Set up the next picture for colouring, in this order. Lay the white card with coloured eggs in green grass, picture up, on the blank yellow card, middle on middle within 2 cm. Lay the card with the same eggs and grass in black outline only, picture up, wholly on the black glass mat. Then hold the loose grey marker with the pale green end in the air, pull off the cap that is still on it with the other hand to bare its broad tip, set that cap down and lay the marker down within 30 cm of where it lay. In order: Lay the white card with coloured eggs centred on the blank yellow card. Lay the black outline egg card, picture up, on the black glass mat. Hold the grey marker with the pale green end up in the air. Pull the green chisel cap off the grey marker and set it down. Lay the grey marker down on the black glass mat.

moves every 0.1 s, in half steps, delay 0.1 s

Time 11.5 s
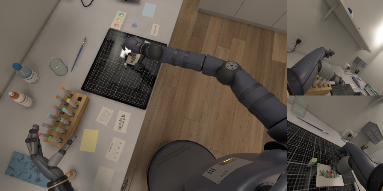C571 R482716383471593524428462558010t515530623i515566626m506544575r490540566l478539559e586662328 L429650268521509597593528478096t515512623i521394624m504394625r487393622l472396602e482704168

R554508479t499493502
R554508479t499492502
R552508480
R545508482t499490502
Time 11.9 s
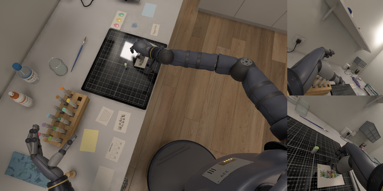C571 R491715379471593524428462558009t515531624i515566626m506544575r490540566l478539559e597664332 L429650268521509597593528478096t515512623i521394624m504394625r487393622l472396602e482704168

R534508487
R519508493t499490502
R508510499t499490502
Rt499489502
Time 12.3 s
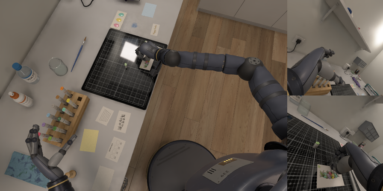C571 R497715377471593524428462558011t515529624i515566626m506544575r490540566l478539559e605665333 L429650268521509597593528478096t515512623i521394624m504394625r487393622l472396602e482704168

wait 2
Rt498489501
hold
R510510498
R519510495
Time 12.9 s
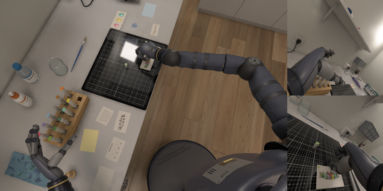C571 R497715377471593523428463558012t515528624i515566626m506544575r490540566l478539559e605665333 L429650268521509597593528478096t515512623i521394624m504394625r487393622l472396602e482704168

R532510489t499489501
R541508484
R547508484
R547510482
